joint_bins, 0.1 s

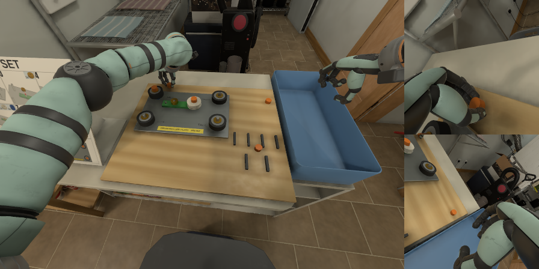R joints 90 90 -60 118 107 -74 55, 527 -254 184, 0 0 -100, 94 34 0, 22, tips 13 16 90, 14 63 91, 5 37 62. L joints 100 33 -91 44 96 -97 127, 725 228 34, 0 0 -100, -50 -87 0, 15, tips 13 -25 104, 17 -53 105, 3 -53 105. Torso joints 163. Base. Head 7 42. Camera 196 10 445, 56 10 -82, 12 -99 -3

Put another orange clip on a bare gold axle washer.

128 128 128 128 128 128 128 68 128 128 128 128 128 128 128 128 128 135 139 124 146 134 125 131 1 128 128 128 128 128 128 128 128 128 128 128 128 128 128 128
